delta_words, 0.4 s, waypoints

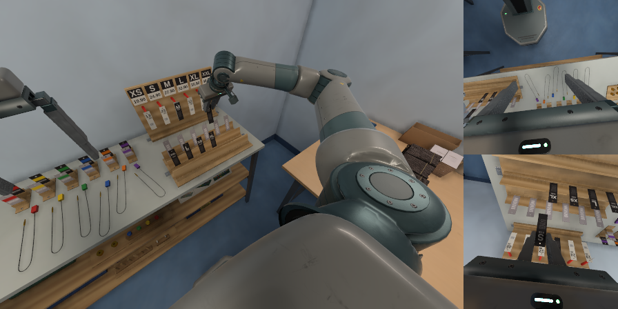R -107 402 642, -33 83 45, -81 0 -59, 27. L -354 247 179, 0 100 0, -80 0 -60, 128. Base. Camera 620, 0 75 66, 100 0 0

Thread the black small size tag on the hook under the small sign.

R left 110 down 2 near 40 tipaway 6 tipleft 5 close 3 L left 1 tipaway 0 B500500500
